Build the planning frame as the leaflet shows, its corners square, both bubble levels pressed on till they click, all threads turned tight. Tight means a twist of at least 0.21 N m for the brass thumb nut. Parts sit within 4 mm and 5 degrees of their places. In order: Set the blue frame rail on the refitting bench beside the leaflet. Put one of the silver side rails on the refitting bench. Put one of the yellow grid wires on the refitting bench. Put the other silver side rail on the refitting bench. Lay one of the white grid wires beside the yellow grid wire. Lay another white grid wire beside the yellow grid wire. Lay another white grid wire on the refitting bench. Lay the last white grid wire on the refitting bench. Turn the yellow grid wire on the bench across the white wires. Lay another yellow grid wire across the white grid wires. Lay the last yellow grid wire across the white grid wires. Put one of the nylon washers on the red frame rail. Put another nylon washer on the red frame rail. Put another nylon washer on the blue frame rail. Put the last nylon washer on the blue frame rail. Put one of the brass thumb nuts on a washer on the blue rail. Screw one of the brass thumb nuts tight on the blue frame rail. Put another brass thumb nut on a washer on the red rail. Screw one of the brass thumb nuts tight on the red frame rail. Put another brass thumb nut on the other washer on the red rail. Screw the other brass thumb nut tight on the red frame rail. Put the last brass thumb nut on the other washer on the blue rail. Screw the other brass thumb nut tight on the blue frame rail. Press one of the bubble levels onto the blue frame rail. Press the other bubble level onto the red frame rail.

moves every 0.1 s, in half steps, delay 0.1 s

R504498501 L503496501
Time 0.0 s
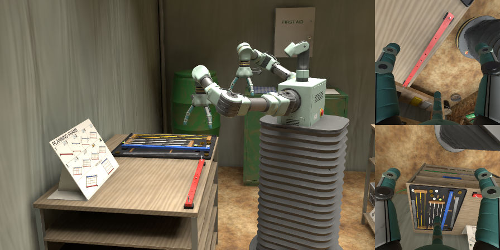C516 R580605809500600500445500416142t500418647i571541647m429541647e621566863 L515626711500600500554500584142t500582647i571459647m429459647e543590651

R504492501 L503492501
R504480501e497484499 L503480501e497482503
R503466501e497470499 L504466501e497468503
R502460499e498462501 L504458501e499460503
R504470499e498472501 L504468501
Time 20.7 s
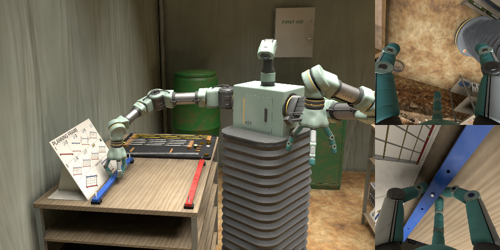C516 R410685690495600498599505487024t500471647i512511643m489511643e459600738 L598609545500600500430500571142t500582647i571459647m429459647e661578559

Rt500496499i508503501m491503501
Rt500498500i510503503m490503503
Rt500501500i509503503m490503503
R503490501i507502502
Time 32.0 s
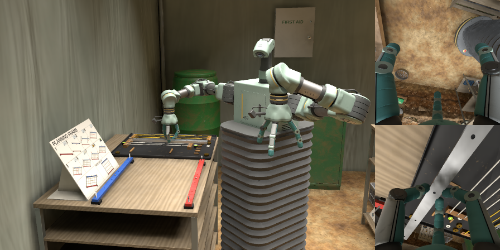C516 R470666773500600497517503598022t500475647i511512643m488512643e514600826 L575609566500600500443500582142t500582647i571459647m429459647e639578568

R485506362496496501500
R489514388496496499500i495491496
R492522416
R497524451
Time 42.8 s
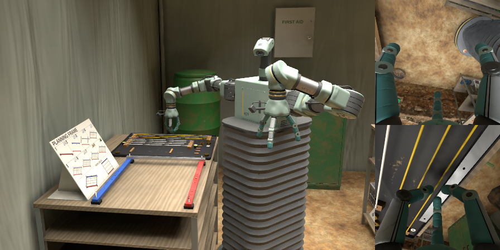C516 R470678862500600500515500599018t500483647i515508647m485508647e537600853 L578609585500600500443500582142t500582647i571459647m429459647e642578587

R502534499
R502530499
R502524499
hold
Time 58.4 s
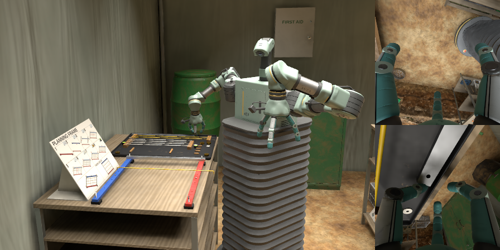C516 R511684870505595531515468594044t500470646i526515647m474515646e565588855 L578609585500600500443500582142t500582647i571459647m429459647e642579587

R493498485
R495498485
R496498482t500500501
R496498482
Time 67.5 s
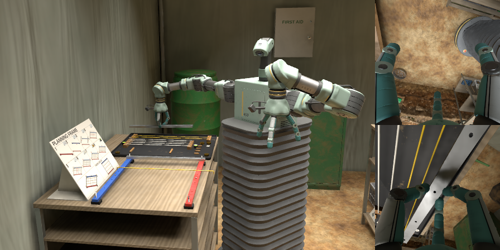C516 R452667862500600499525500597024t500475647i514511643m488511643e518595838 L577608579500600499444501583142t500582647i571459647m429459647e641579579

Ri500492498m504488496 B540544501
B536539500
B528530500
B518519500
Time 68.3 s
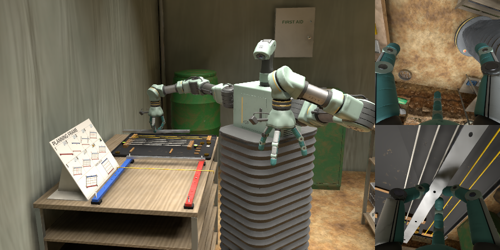C516 R448666831500600500524500597024t500474647i514511643m488511643e513595808 L573609548500600500443500582142t500582647i571459647m429459647e637579550

hold
hold
R502492493
Rt500517493i501492499
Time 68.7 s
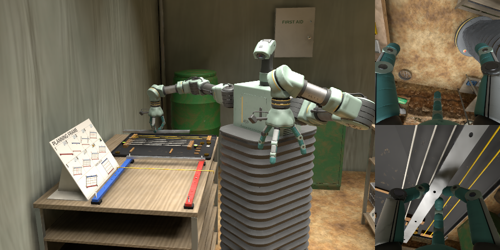C516 R447666831500600500524500597024t500474647i514511643m488511643e513595808 L572610547500600500443500582142t500582647i571459647m429459647e637579550

hold
hold
hold
hold
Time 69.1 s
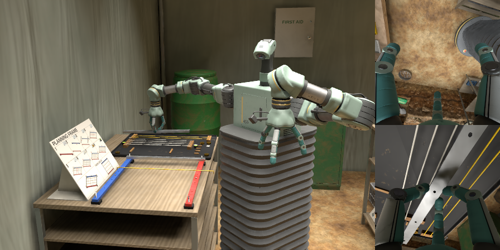C516 R447666831500600500524500597024t500474647i515511644m488511643e513595808 L573609548500600500443500582142t500582647i571459647m429459647e637579550

R505494471
R511494444
R516494407
R520494380499498503500
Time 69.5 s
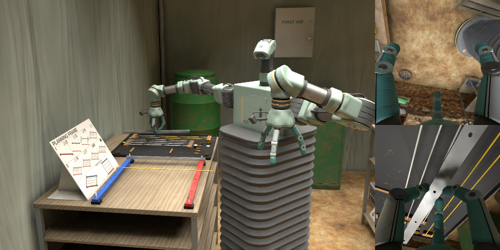C516 R448666828500600500524500597024t500474647i515511644m488511643e514594809 L572609547500600500443500582142t500582647i571459647m429459647e637579550

R520494355e527498512
R523494343e513504506
R520494336498498501500e500508500
R520494336498498501500
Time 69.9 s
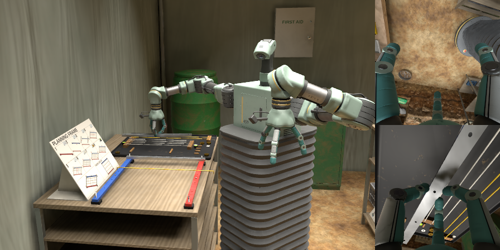C516 R450666803499600500523500597024t500474647i515511644m488511643e520594811 L573609548500600500443500582142t500582647i571459647m429459647e637579550

R520494334
R520494334496498501500
R520494334i502492499m501487497
R519496336
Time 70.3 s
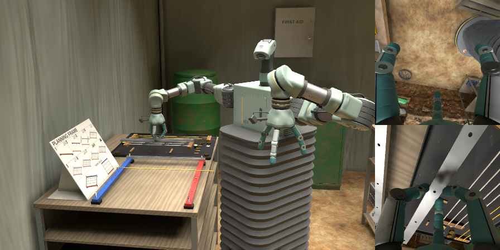C516 R452666780499600500522500597024t500474647i515511644m488511643e516594810 L573609547500600500443500582142t500582647i571459647m429459647e637579550

R516496335499498503500
R514496336499498503500
R512494334
R512494334498498501500
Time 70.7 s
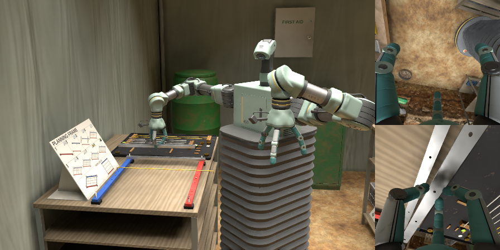C516 R455666753498600499521501598024t500474647i515511644m488511644e505596804 L573609547500600500443500582142t500582647i571459647m429459647e637579550

R508494336e395516408
R508496336496498501500e395510395
R505494334497498503500
R503494335
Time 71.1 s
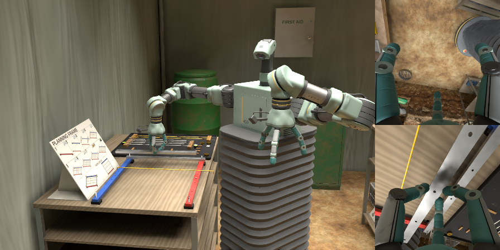C516 R455666726498600499520502598024t500474647i515511644m488511644e488598790 L573609547500600500443500582142t500582647i571459647m429459647e637579550

R501494336499498503500
R500494336
R497496335
R497496335498498501500
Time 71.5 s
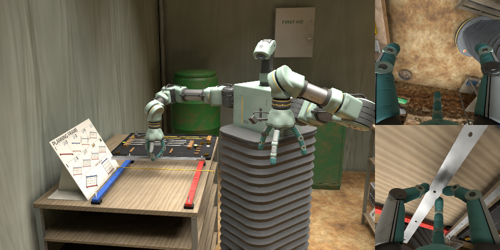C516 R455666700496600498519503598024t500474647i515511644m488511644e473600769 L573610547500600500443500582142t500582647i571459647m429459647e637579550

R495496336
R495494336497496503500
R493494336
R491494337
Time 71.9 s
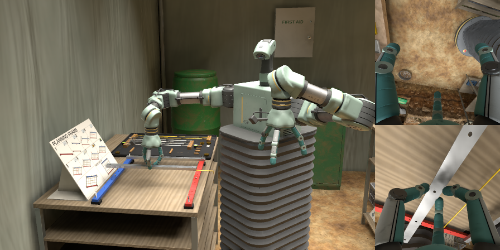C516 R454666673497600498518503598024t500474647i515511644m488511644e464601744 L573610547500600500443500582142t500582647i571459647m429459647e637579550

R489494337497498503500
R488496340
R489500348
R490504360
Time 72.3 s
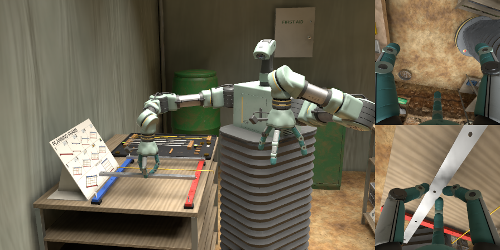C516 R452666646495600497517504598024t500474647i515511644m488511644e463602718 L573610547500600500443500582142t500582647i571459647m429459647e637579550

R492512385
R493520414497498503500
R497524451
R499524477
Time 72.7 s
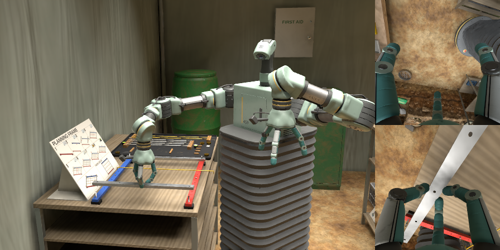C516 R450668625495600497517504599024t500474647i515511644m488511644e468603697 L573610547500600500443500582142t500582647i571459647m429459647e637579550

R500516494
hold
hold
hold
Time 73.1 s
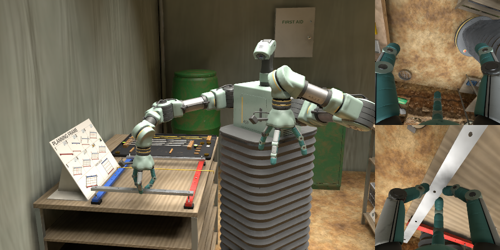C516 R449672622494600496516505599024t500474647i515511644m488511644e469606693 L573610547500600500443500582142t500582647i571459647m429459647e637579550

R501494502500500500500
hold
hold
hold
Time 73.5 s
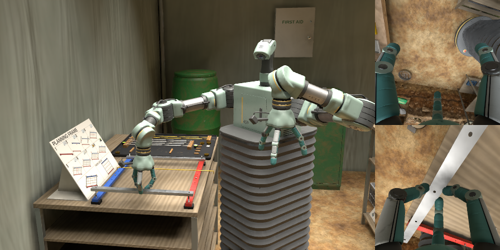C516 R449672622494600496516505599024t500474647i515511644m488511644e469606693 L573610547500600500443500582142t500582647i571459647m429459647e637579550

R500498506
R499498509
R497500509 L501496504
R497500509499500498500
hold
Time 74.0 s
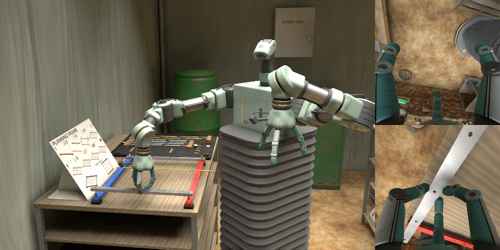C516 R449673622494600496516505599024t500474647i515511644m488511644e469606693 L573610547500600500443500582142t500582647i571459647m429459647e637579550

hold
hold
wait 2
R502496506
R501496508
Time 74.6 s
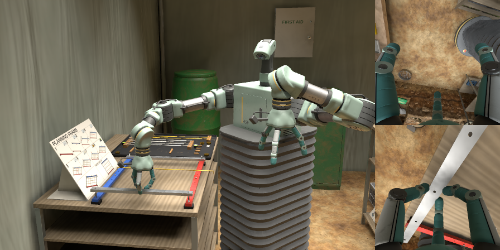C516 R449673623495600496516505599024t500474647i515511644m488511644e469606694 L573610547500600500443500582142t500582647i571459647m429459647e637579550

hold
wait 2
R503496501
R503498501t500518492i502492499
R504502501498500501500
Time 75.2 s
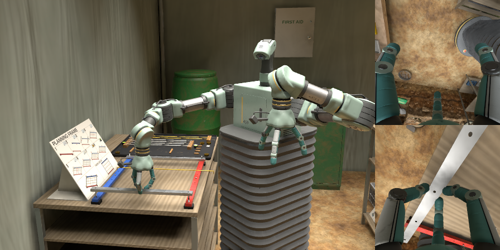C516 R449673623495600496516505599024t500474647i515511644m488511644e469606694 L573610547500600500443500582142t500582647i571459647m429459647e637579550

R503506501
R503512501
R501516502
R503522503
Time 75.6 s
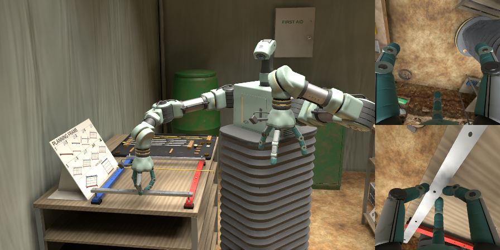C516 R449674623495600495516506599024t500474647i515511644m488511644e469607694 L573610547500600500443500582142t500582647i571459647m429459647e637579550

R501526504
R501524504
R501520502
R503512503
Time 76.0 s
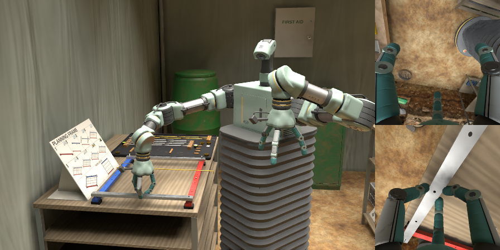C516 R449679623495600495516506599024t500474647i515511644m488511644e469610694 L573610547500600500443500582142t500582647i571459647m429459647e637579550

hold
hold
hold
R501496502t500514494i502494499m503494497
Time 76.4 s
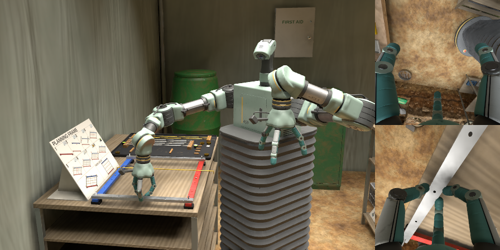C516 R449681623495600495516506599024t500474647i515511644m488511644e470611694 L573610547500600500443500582142t500582647i571459647m429459647e637579550

Rt500505498i501498499m500497499
Rt500499500i501500500m499500500
R501496504t500498500i502501500m498501500
Rt500497500i503501501m496501501
Rt500496499i504502500m495501500
Rt500496499i507503501m490503501
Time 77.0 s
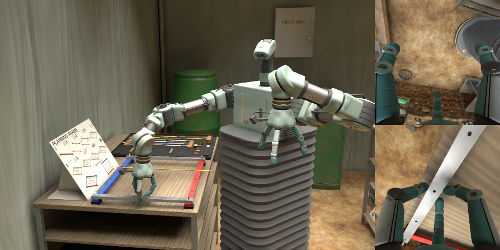C516 R449681623495600495516506599030t500471647i517512644m485513644e470611694 L573610547500600500443500582142t500582647i571459647m429459647e637579550

Rt500499500i507503502m490503502
Ri506502502m492502502
Rt500501500i504501501
R501496504i503500501
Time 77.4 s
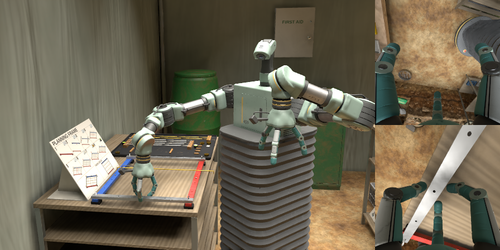C516 R449681623495600495516506599043t500469647i524515646m476515646e470611694 L573610547500600500443500582142t500582647i571459647m429459647e637579550

R501486504m498500501
R502472506
R502454512m499500500
R504442524t500504500i496498500m504498500
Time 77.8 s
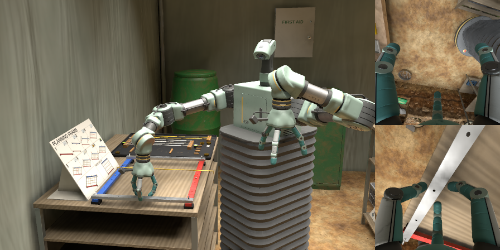C516 R449680623495600495516506599046t500469647i527515647m473515647e469610694 L573610547500600500443500582142t500582647i571459647m429459647e637579550

R501440550t500512500i489494500m511494500
R499444576t500512500i489494500
R500462609502500499500t500502499i497498499m503498499
R499476635t500506497i492495496m509495496
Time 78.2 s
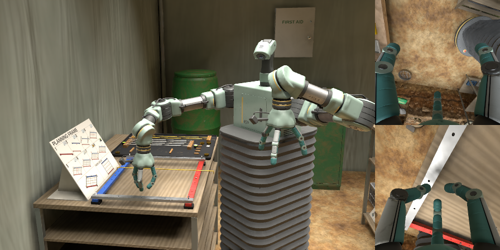C516 R449671629495600495516506599027t500479647i519511647m481511647e466605701 L573610547500600500443500582142t500582647i571459647m429459647e637579550

R501490651t500502500i497498499m503498499e480498639
R499494660501500497500t500507498i492495497m508495497e489502647
R500498662t500509497i489494495m511494495
R500498662t500511495i487493493m513493493
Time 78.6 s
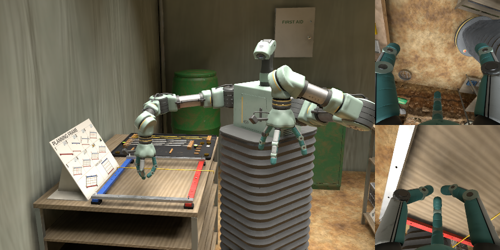C516 R449668651495600496516505599015t500483645i513507645m487508645e463603723 L573609547500600500443500582142t500582647i571459647m429459647e637579550

R502498661501500497500t500496502i504503503m496502503
R502498661t500493504i508505505m492505505
R500498664503500497500
R500498664
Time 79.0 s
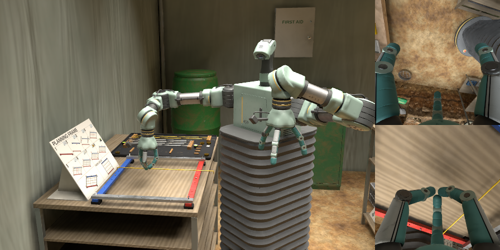C516 R449668677496600496516505599010t500485645i511506645m489506645e465602748 L573610547500600500443500582142t500582647i571459647m429459647e637579550

R500498662i502501501m498501501
R500498662
R500498662501498497500
R500498662
